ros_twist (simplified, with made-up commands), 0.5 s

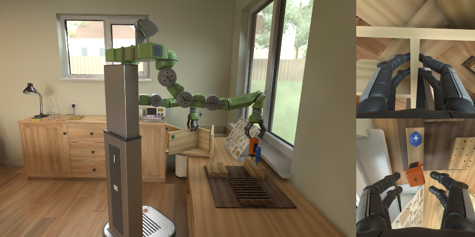R 539 -566 980, 0 1 -100, -72 70 1, 62, tips 19 -39 146, 18 39 147, -18 39 147, -18 -39 147. L 506 -56 924, 0 0 -100, -19 -98 0, 8, tips 18 10 146, 18 -14 147, -18 -14 147, -18 10 146. Base. Camera -745 -1134 1362, 69 69 -20, 71 -70 1

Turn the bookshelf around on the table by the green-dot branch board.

right_twist: {linear: {x: 0.000, y: 0.000, z: 0.000}, angular: {x: 0.00, y: 0.00, z: 0.00}}
right_gripper: {position: 0.062}
right_thumb: {thumb_x: 0.000, thumb_y: 0.000, thumb_z: 0.000}
right_index: {index_x: 0.000, index_y: 0.000, index_z: 0.000}
right_middle: {middle_x: 0.000, middle_y: 0.000, middle_z: 0.000}
right_ring: {ring_x: 0.000, ring_y: 0.000, ring_z: 0.000}
left_twist: {linear: {x: 0.000, y: 0.011, z: -0.012}, angular: {x: 0.00, y: 0.01, z: 0.39}}
left_gripper: {position: 0.000}
left_thumb: {thumb_x: 0.000, thumb_y: 0.000, thumb_z: 0.000}
left_index: {index_x: 0.000, index_y: 0.000, index_z: 0.000}
left_middle: {middle_x: 0.000, middle_y: 0.000, middle_z: 0.000}
left_ring: {ring_x: 0.000, ring_y: 0.000, ring_z: 0.000}
cmd_vel: {linear: {x: 0.000, y: 0.000}, angular: {z: 0.000}}
